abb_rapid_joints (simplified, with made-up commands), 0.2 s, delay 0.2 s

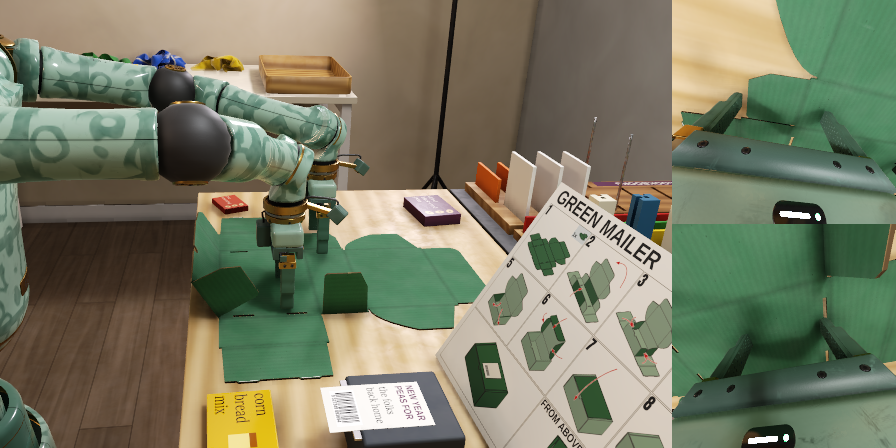R joints 103 8 -114 73 123 -81 90, 556 -37 23, 0 0 -100, -9 -100 0, 95. L joints 92 12 -92 41 117 -95 53, 658 158 20, -1 -3 -100, -9 -100 3, 110. Torso joints 254. Base. Camera 377 -989 542, 24 89 -39, 97 -25 4
T_ROB_R: MoveAbsJ [103.5,8.5,-113.6,72.8,122.6,-81.2,90.3], v10, fine, tool0;
T_ROB_R: g_MoveTo 95.3;
T_ROB_L: MoveAbsJ [91.7,12.2,-92.0,41.4,117.2,-95.4,53.0], v10, fine, tool0;
T_ROB_L: g_MoveTo 110.0;
Set_torso [254.1];
Set_base [0.0,0.0,0.0];

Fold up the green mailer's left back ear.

T_ROB_R: MoveAbsJ [102.2,8.2,-113.9,72.1,121.4,-80.3,89.9], v30, fine, tool0;
T_ROB_L: MoveAbsJ [91.7,12.1,-91.9,41.1,117.2,-95.4,52.8], v10, fine, tool0;
Set_base [0.1,0.1,0.0];
